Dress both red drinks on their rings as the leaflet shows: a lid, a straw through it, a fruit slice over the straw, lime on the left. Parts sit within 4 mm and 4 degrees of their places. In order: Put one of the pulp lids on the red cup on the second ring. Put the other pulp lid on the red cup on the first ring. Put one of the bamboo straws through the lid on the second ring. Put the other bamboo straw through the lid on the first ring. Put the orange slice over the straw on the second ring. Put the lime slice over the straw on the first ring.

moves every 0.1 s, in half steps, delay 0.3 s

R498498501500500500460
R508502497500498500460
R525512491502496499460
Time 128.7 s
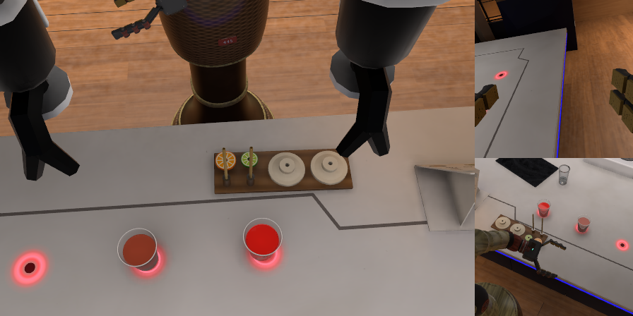C562 R424693447407528478481515597132e477595532

R547524481502492499500
R569536470504488499500
R584544464507482500460
R593548459509478499460
R595550460509474496460
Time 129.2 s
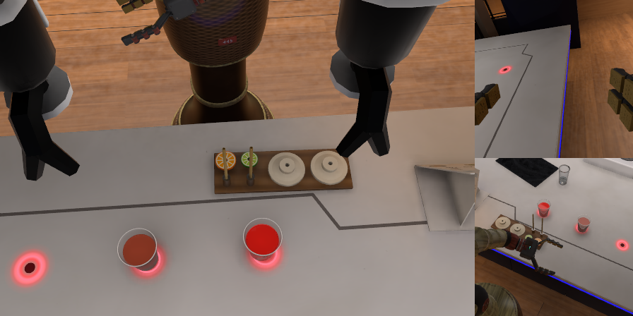C562 R433697443408528473477514596122e479597526

R595550460509470496460
R594550461512468497462
R594550461512466497500
R596550457512464497500
R596550457514462496500
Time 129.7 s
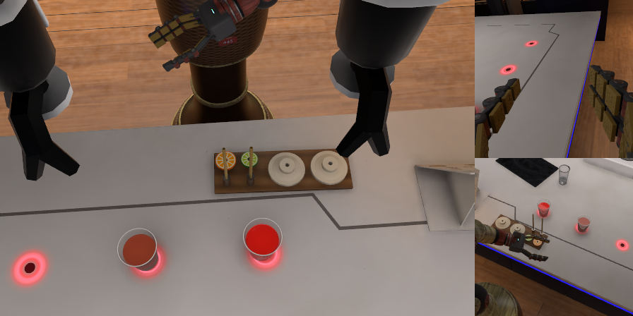C562 R457710432416532457456506590077e487602515

R594550458515462497500
R594550458515462497500
R594550458514460496500
R597548458514460496500
R595548460512462497500
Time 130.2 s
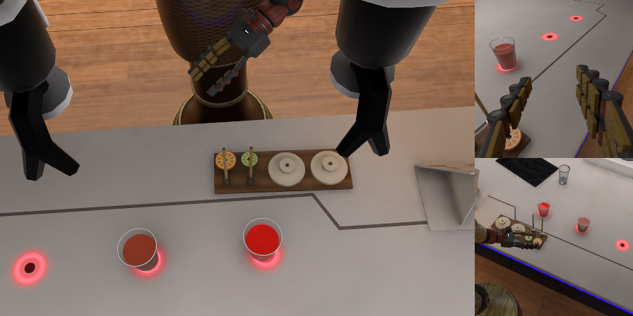C562 R482724421433539437431496572058e496608509

R597550458512464497500
R595550460512466497500
R595548460512468497500
R595548460512470497500
R594548461509474496500
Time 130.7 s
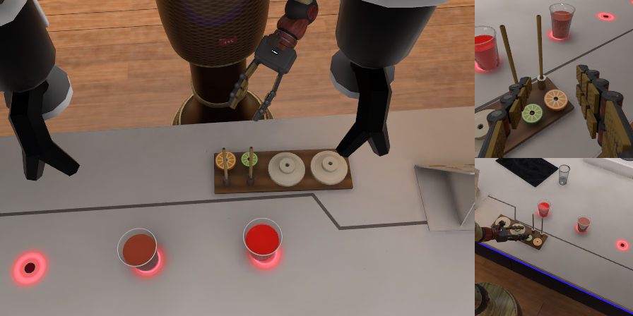C562 R507738410455548425412491547058e504614503

R584542464508478497500
R571536470505482497500
R554524477503488498500
R536516486503492498500
R519506492
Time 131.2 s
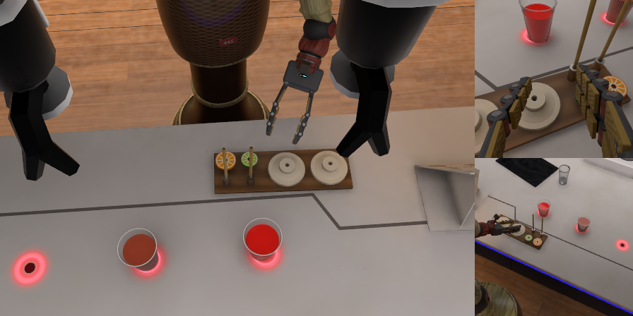C562 R530750400470554422405489529058e513623495

hold
R498496501499498498500
hold
hold
hold
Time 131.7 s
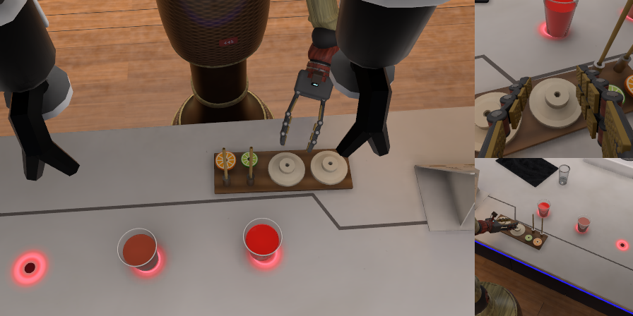C562 R535753398473556421404489525058e516625493

hold
hold
R494494502
hold
hold
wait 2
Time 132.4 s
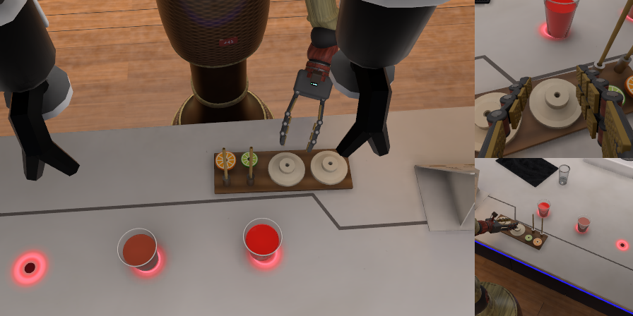C562 R535752398474556421404490525058e516625493

R489512498500494500500
R482526495500490500500
R477532494500488500500
R482524495500490500500
R487514499
hold
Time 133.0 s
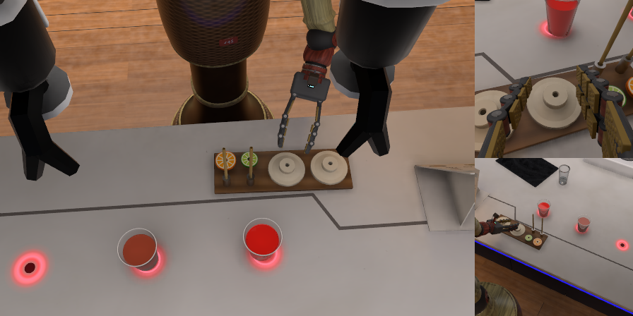C562 R533756397477556420403489521058e514628492

hold
hold
R497510492
R496526486499500498500
R495534484
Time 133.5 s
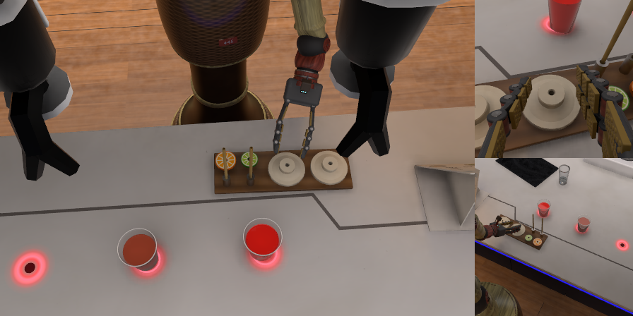C562 R531759396480556420402489517058e513629492

R495530489
R496524493
R496518498
R498510501
hold
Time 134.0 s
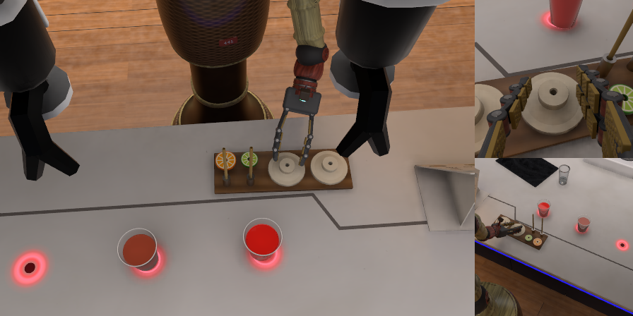C562 R531766393480556419402490518058e514635488

hold
R497496502500500500480
hold
hold
hold
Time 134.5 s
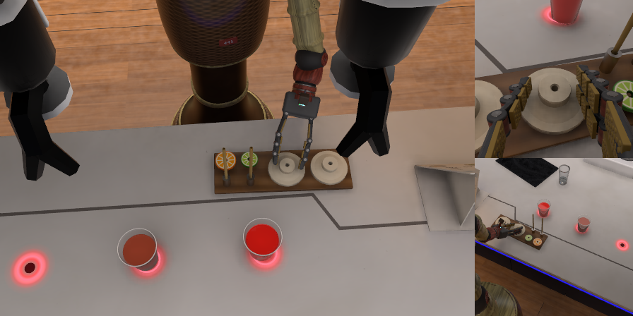C562 R531769393480555419402490518058e515638487

hold
hold
hold
hold
hold
hold
